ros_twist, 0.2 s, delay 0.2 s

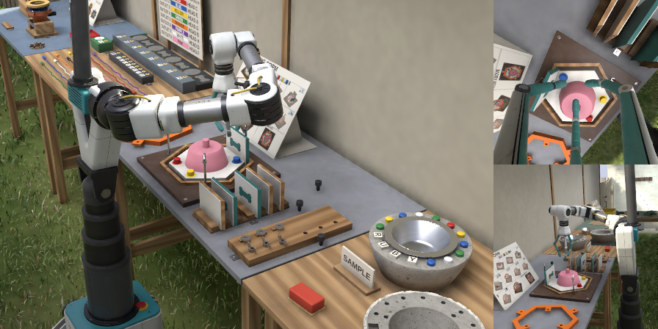R 434 -111 171, 6 -2 -100, -100 5 -6, 44, tips 0 -29 200, 25 14 199, -25 14 199. Base. Camera -640 -1871 1138, 48 74 -47, 84 -55 -1

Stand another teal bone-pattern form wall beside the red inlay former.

twist: {linear: {x: -0.152, y: -0.191, z: -0.025}, angular: {x: 0.01, y: 0.05, z: 0.00}}
gripper: {position: 0.045}
thumb: {thumb_x: 0.000, thumb_y: 0.000, thumb_z: 0.000}
index: {index_x: 0.000, index_y: 0.000, index_z: 0.000}
middle: {middle_x: 0.000, middle_y: 0.000, middle_z: 0.000}
cmd_vel: {linear: {x: 0.000, y: 0.000}, angular: {z: 0.00}}
